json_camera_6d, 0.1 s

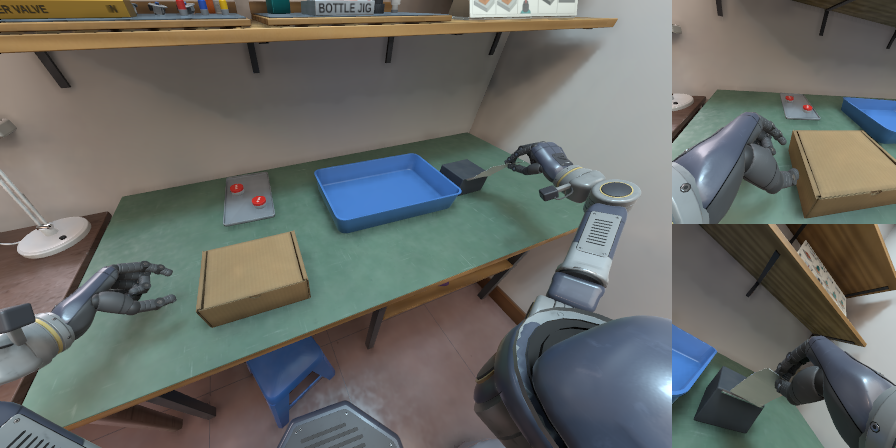R 513 -178 661, -14 -10 99, -11 -99 -11, 0, tips 15 40 123, 23 51 125, 6 52 125, -10 42 57, -22 41 51. L -323 117 430, 59 16 79, 47 73 -50, 26, tips 15 -18 124, 15 -76 125, 6 -43 74, -10 -40 66, -21 -39 60. Base. Head -16 44. Camera 500, 0 -72 -70
{"right": {"position": [0.513, -0.178, 0.661], "rotation": [-0.983, 0.129, -0.128, -0.115, -0.987, -0.114], "gripper": 0.000, "thumb": [0.015, 0.040, 0.123], "index": [0.023, 0.051, 0.125], "middle": [0.006, 0.052, 0.125], "ring": [-0.010, 0.042, 0.057], "little": [-0.022, 0.041, 0.051]}, "left": {"position": [-0.323, 0.117, 0.430], "rotation": [0.658, -0.668, -0.347, 0.474, 0.726, -0.498], "gripper": 0.026, "thumb": [0.015, -0.018, 0.124], "index": [0.015, -0.076, 0.125], "middle": [0.006, -0.043, 0.074], "ring": [-0.010, -0.040, 0.066], "little": [-0.021, -0.039, 0.060]}, "base": [0.000, 0.000, 0.000], "head": [-0.282, 0.767]}

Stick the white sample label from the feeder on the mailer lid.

{"right": {"position": [0.518, -0.186, 0.637], "rotation": [-0.983, 0.129, -0.130, -0.115, -0.987, -0.113], "gripper": 0.000, "thumb": [0.016, 0.046, 0.121], "index": [0.022, 0.048, 0.123], "middle": [0.005, 0.048, 0.123], "ring": [-0.011, 0.043, 0.056], "little": [-0.022, 0.042, 0.051]}, "left": {"position": [-0.323, 0.117, 0.430], "rotation": [0.658, -0.668, -0.347, 0.474, 0.725, -0.499], "gripper": 0.027, "thumb": [0.015, -0.018, 0.125], "index": [0.015, -0.076, 0.125], "middle": [0.006, -0.043, 0.075], "ring": [-0.009, -0.040, 0.066], "little": [-0.021, -0.039, 0.060]}, "base": [0.000, 0.000, 0.000], "head": [-0.282, 0.767]}
